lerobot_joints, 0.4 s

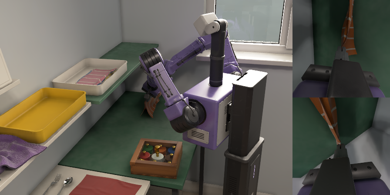R joints 147 35 31 118 -76 -67 -8, 542 -251 889, 49 -25 -84, 87 17 46, 2. L joints 143 -3 46 102 -60 -33 14, 511 -83 890, 48 -27 -83, -88 -15 -46, 2. Torso joints 615. Base. Camera -580 1348 1709, 56 -72 -41, -80 -60 -3
{"right_j1.pos": 146.9, "right_j2.pos": 35.4, "right_j3.pos": 30.6, "right_j4.pos": 117.8, "right_j5.pos": -75.5, "right_j6.pos": -66.6, "right_j7.pos": -8.0, "right_grip.pos": 2, "left_j1.pos": 143.0, "left_j2.pos": -3.0, "left_j3.pos": 46.2, "left_j4.pos": 102.4, "left_j5.pos": -59.9, "left_j6.pos": -33.0, "left_j7.pos": 13.8, "left_grip.pos": 2, "t1.pos": 615.0, "forward.pos": 0.0, "left.pos": 0.0, "turn_left.pos": 0.0}

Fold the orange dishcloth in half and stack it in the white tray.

{"right_j1.pos": 155.5, "right_j2.pos": 27.9, "right_j3.pos": 34.5, "right_j4.pos": 125.5, "right_j5.pos": -63.0, "right_j6.pos": -72.5, "right_j7.pos": 4.8, "right_grip.pos": 0, "left_j1.pos": 150.1, "left_j2.pos": 10.1, "left_j3.pos": 47.1, "left_j4.pos": 116.6, "left_j5.pos": -61.4, "left_j6.pos": -32.8, "left_j7.pos": 7.6, "left_grip.pos": 0, "t1.pos": 615.1, "forward.pos": -0.1, "left.pos": 0.0, "turn_left.pos": 0.0}
